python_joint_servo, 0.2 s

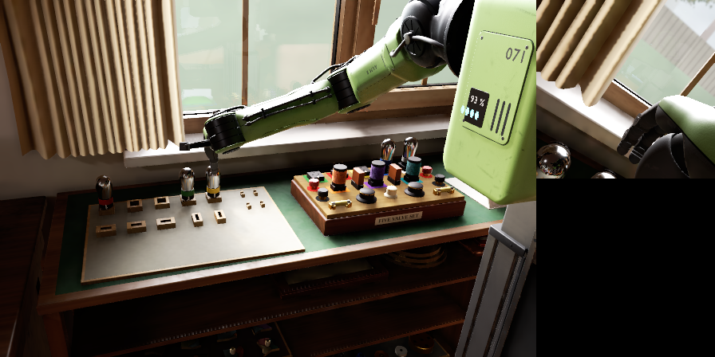R joints -16 61 98 -96 107, 320 -636 128, -6 -42 -91, -10 -90 42, 48, tips 15 15 124, 24 78 125, 6 78 126, -10 40 66. Torso joints 738. Base. Camera 504 392 569, -28 -86 -43, -96 29 3
arm.servo_j([-0.287, 1.071, 1.713, -1.682, 1.867])
arm.gripper.move(0.048)
arm.move_thumb(0.015, 0.015, 0.124)
arm.move_index(0.024, 0.078, 0.125)
arm.move_middle(0.006, 0.078, 0.126)
arm.move_ring(-0.010, 0.040, 0.066)
torso.move(0.738)
base.move(0.000, 0.000, 0.000)

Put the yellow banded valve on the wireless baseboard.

arm.servo_j([-0.282, 1.054, 1.669, -1.633, 1.867])
